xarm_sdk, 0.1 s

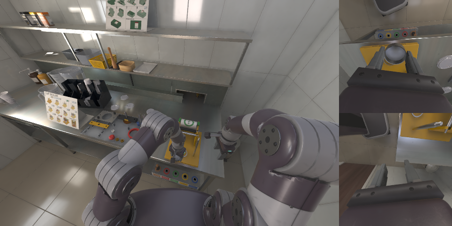R 311 -258 317, -1 0 -100, 100 0 -1, 48. L 373 -48 134, 1 0 -100, 51 86 0, 57. Base. Camera 24 0 882, 72 0 -69, 0 -100 0
right.set_servo_cartesian([310.5, -257.6, 316.8, -179.4, -0.3, 90.1])
right.set_gripper_position(432)
left.set_servo_cartesian([372.9, -47.7, 134.3, 179.9, 0.5, 149.2])
left.set_gripper_position(513)
base.move(0.0, 0.0, 0.0)

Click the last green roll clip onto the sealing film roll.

right.set_servo_cartesian([310.2, -258.1, 316.8, -179.4, -0.2, 90.1])
left.set_servo_cartesian([416.9, -79.6, 111.1, 179.8, 0.6, 149.2])
left.set_gripper_position(479)
base.move(-0.1, 0.0, 0.0)
